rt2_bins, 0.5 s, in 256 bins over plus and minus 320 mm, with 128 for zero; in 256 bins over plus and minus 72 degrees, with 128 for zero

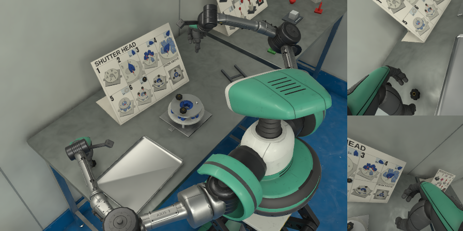R 527 -239 302, 0 0 -100, 82 -57 -1, 46, tips 15 17 124, 24 77 125, 6 77 125, -10 40 66, -21 39 60. L 583 320 58, 0 2 -100, -83 56 1, 54, tips 15 -12 124, 23 -81 125, 6 -81 125, -9 -40 66, -21 -39 59. Base. Camera -148 669 1152, 43 -50 -75, -75 -66 0

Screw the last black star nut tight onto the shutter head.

0 128 128 128 128 128 128 133 128 128 128 128 128 128 128 128 128 128 128 128 128 128 128 128 130 126 128 128 128 112 128 128 128 128 128 128 128 128 128 128 128 128 128 128 128 128 128 128
